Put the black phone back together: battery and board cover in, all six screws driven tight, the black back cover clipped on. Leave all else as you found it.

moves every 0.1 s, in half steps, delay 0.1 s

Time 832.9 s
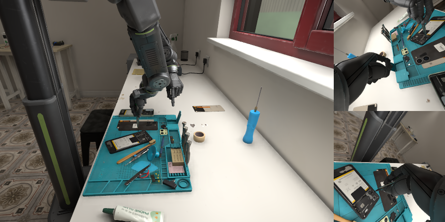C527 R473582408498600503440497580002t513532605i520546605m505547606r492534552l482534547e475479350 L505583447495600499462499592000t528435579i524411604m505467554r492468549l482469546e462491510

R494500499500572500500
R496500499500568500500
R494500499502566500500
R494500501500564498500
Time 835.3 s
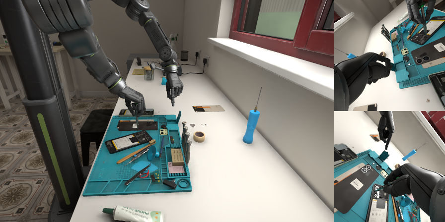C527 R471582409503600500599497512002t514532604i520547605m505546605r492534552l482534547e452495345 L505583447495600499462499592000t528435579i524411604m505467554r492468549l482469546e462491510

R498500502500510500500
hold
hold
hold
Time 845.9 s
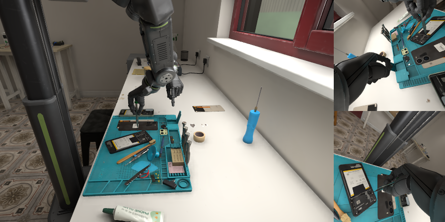C527 R473580408497600503405496531002t513532605i520546605m505546606r492534552l482534547e486477362 L506583447495600499462499592000t528435579i524411604m505467554r492468549l482469546e462491510

R503500509498380500500
R501500508498388500500e525522575
R499498508498398500500e518520564
R497498508498408498500
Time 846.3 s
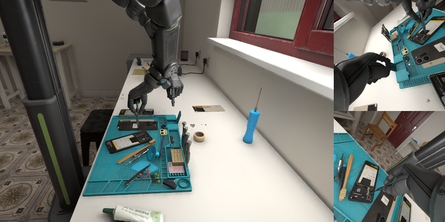C527 R474580409496600500405496468002t513532605i520547605m505546606r492534552l482534547e491480373 L506583447495600499462499592000t528435579i524411604m505467554r492468549l482469546e462491510

R497498508500418498500
R497500508500426498500
R497500508500434500500e517498557
R495500505498440500500e516494555
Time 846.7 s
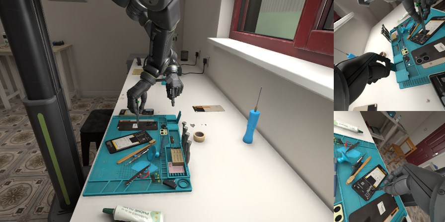C527 R473580409497600499428497431002t513532605i520547605m505546606r492534552l482534547e494481382 L506583447495600499462499592000t528435579i524411604m505467554r492468549l482469546e463491510

R497498504498458500500
hold
R498498502
hold
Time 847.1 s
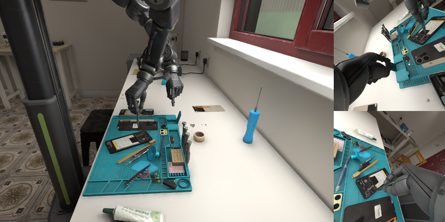C527 R473580410497600498442496419002t513532605i520547605m505546606r492534552l482534547e495480387 L506583447495600499462499592000t528435579i524411604m505467554r492468549l482469546e462491510

hold
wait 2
R498502502
R497506504
R497508504
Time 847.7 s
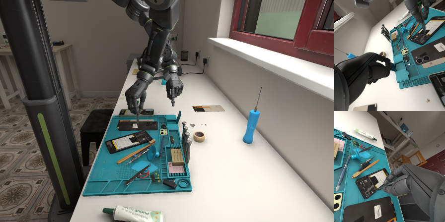C527 R473580410497600497442496419002t513532605i520547605m505546606r492534552l482534547e495481387 L506583447495600499462499592000t528435579i524411604m505467554r492468549l482469546e462491510

R498510502
hold
hold
hold
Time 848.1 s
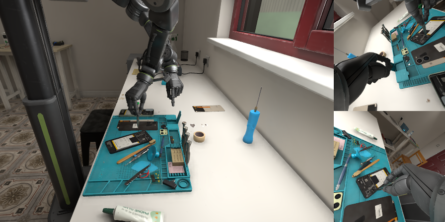C527 R473582410497600497442496419002t513532605i520546605m505546606r492534552l482534547e495482387 L506583447495600499462499592000t528435579i524411604m505467554r492468549l482469546e462491510

hold
hold
hold
Rt499505498i499497500
hold
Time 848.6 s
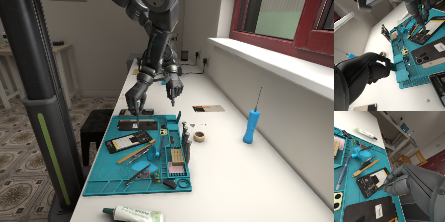C527 R473582410497600498442496419002t513532605i520547605m505546606r492534552l482534547e495482387 L506583447495600499462499592000t528435579i524411604m505467554r492468549l482469546e462491510

hold
R498500502
hold
R498502502
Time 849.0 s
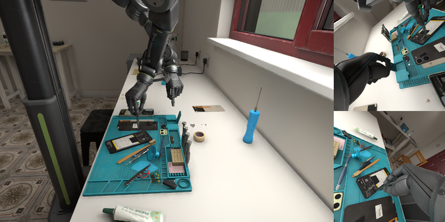C527 R473582410497600497442496419002t513532604i520546606m505546606r492534552l482534547e495482387 L505583447495600499462499592000t528435579i524411604m505467554r492468549l482469546e462491510

hold
R498502500500508500500
R498502500500516500500
R498502498500530500500
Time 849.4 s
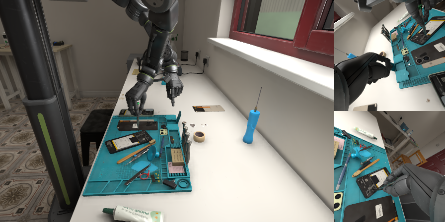C527 R473582410497600498439496421002t513532604i520546606m505546605r492534552l482534547e494482387 L505583447495600499462499592000t528435579i524411604m505467554r492468549l482469546e462491510

R498502498500544500500
R500502498500560500500
R501502496500572500500
R502502498500580498500
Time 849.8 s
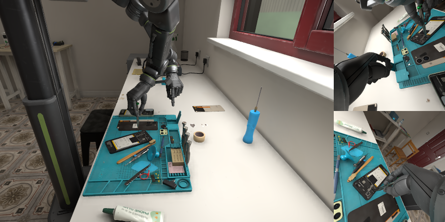C527 R473582410496600498419496441002t511532604i520546606m505547606r492534552l482534547e493482381 L505583447495600499462499592000t528435579i524411604m505467554r492468549l482469546e462491510

R501502496500586498500
R501500496500588500500
R499500496502588500500
R499500496502586500500
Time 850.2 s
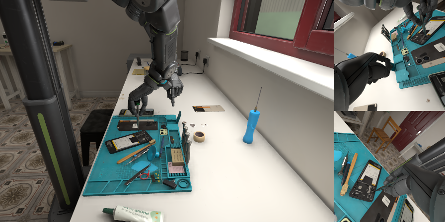C527 R474582409496600500401496484001t511532604i520545606m505547606r492534552l482534547e489482371 L505583447495600499462499592000t528435579i524411604m505467554r492468549l482469546e462491510

R499500496500584500500
R498500498500582500500e470494445
R498502498500582500500
R498502498500580498500
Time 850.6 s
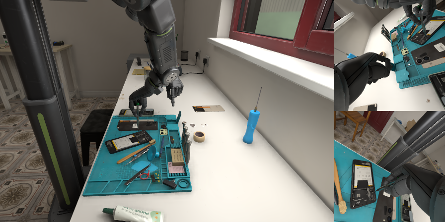C527 R474582408497600502404496529001t511532604i520545606m505547606r492534552l482534547e484481361 L505583447495600499462499592000t528435579i524411604m505467554r492468549l482469546e462491510

R498500498500580498500
R496500497500578500500
R496500497500578500500
R494500499500576500500
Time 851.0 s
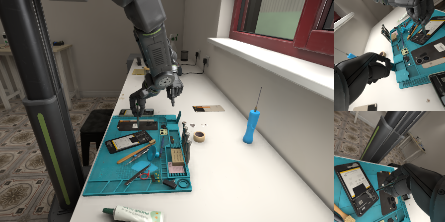C527 R473582408498600503426497567001t511532604i520545606m505547606r492534552l482534547e478480353 L505583447495600499462499592000t528435579i524411604m505467554r492468549l482469546e462491510

R494500499500574498500
R496500499500572498500
R496500497500570500500
R496500499500568500500
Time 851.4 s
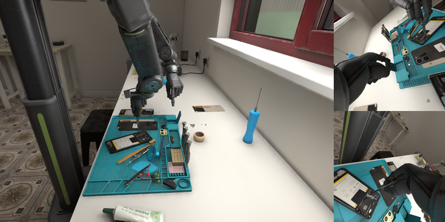C527 R473582408499600503457497590001t511532604i520545606m505547606r492534552l482534547e472478347 L505583447495600499462499592000t528435579i524411604m505467554r492468549l482469546e462491510

R496500499502564500500
R494500501500562498500
R494500501500560498500
R494500501500560498500
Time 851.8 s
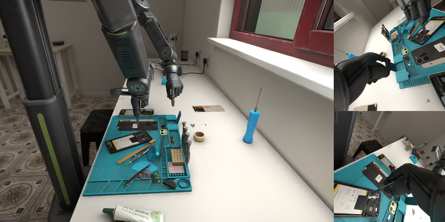C527 R473582408500600503491497600001t511532604i520546606m505547606r492534552l482534547e467478343 L505583447495600499462499592000t528435579i524411604m505467554r492468549l482469546e462491510

R496500501500560500500
R494500501500560500500
R494500501500562500500
R494500501500566500500
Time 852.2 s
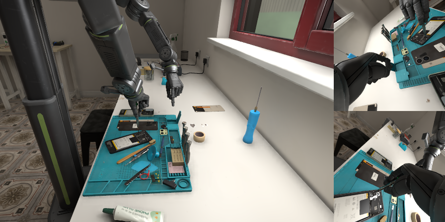C527 R472582408501600503524497597001t511532604i520546606m505547606r492534552l482534547e462479340 L505583447495600499462499592000t528435579i524411604m505467554r492468549l482469546e462491510

R496500501500568500500
R495500503500568500500
R495500503500568498500
R495500503500568498500
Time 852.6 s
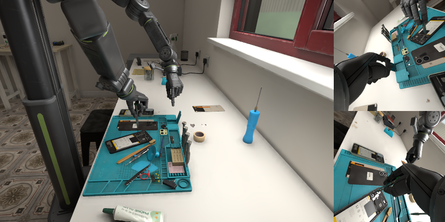C527 R472582408502600503557497582001t511532604i520546606m505547606r492534552l482534547e457482339 L505583447495600499462499592000t528435579i524411604m505467554r492468549l482469546e462491510

R495500503500568498500
R493500503500566500500
R495500503498566500500
R495500505498566500500e489536519
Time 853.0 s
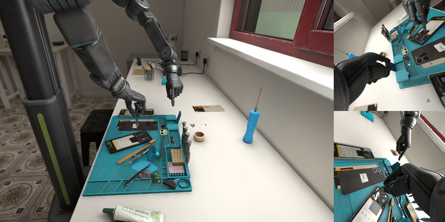C527 R472582408503600502583496555001t511532604i520546606m505547606r492534552l482534547e454487340 L505583447495600499462499592000t528435579i524411604m505467554r492468549l482469546e462491510

R495500505498566500500
R495500505500562500500
R495500503500556500500
R498500502500546500500
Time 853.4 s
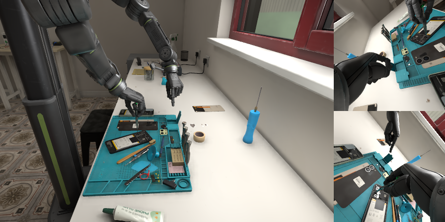C527 R471582409503600500597497523002t511532604i520546606m505547606r492534552l482534547e452492344 L505583447495600499462499592000t528435579i524411604m505467554r492468549l482469546e462491510

R498500502498536500500
hold
hold
hold
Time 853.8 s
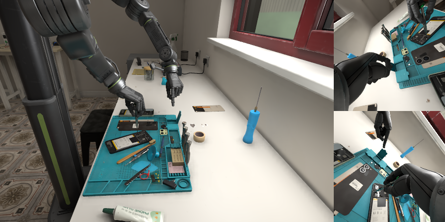C527 R471582409503600499600497508002t511532604i520546606m505547606r492534552l482534547e451495345 L505583447495600499462499592000t528435579i524411604m505467554r492468549l482469546e462491510

hold
hold
hold
hold
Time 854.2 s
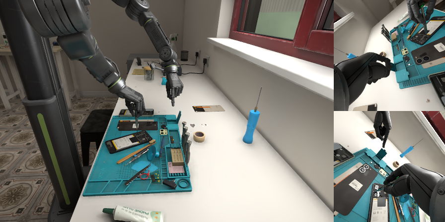C527 R471582409503600499600497508001t511532604i520546606m505547606r492534552l482534547e450495346 L505583447495600499462499592000t528435579i524411604m505467554r492468549l482469546e462491510

hold
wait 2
R498498502
R498494502
R498488502
